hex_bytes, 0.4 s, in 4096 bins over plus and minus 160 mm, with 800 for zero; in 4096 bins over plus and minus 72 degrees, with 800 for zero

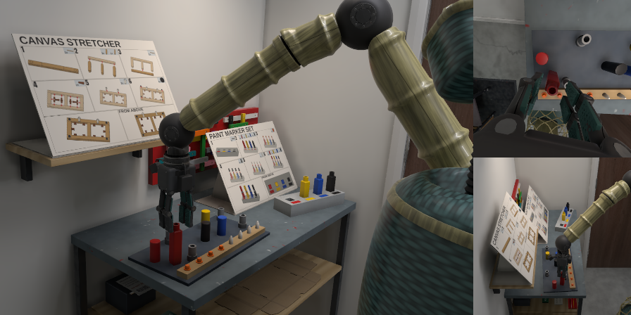R -130 438 1023, 1 100 0, 78 -1 63, 44. Base. Camera 1368, 1 25 97, 100 -5 0

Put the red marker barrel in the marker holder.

7FF8059B38008008009A5800800800
